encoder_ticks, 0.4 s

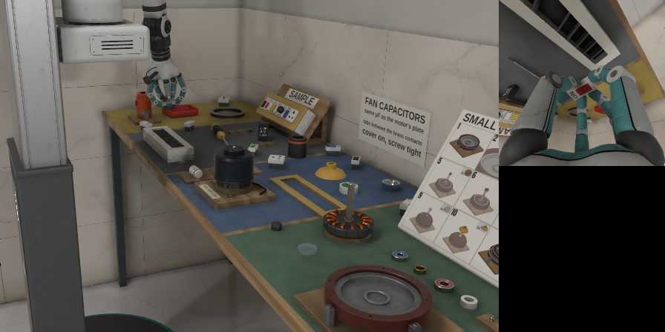R joints -50 39 130 4 -6 -33, 343 334 145, 19 21 -96, 17 95 25, 21, tips 0 -18 146, 28 -9 146, 11 15 146, -11 15 146, -28 -9 146. Torso joints 860. Base. Camera -216 -1415 544, 42 85 -32, 90 -43 2
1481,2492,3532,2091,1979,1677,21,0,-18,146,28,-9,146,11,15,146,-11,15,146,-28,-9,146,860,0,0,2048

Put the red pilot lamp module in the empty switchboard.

1418,2587,3382,2050,2214,1657,6,0,-9,141,17,-7,141,10,7,143,-9,6,142,-16,-7,141,860,0,0,2048
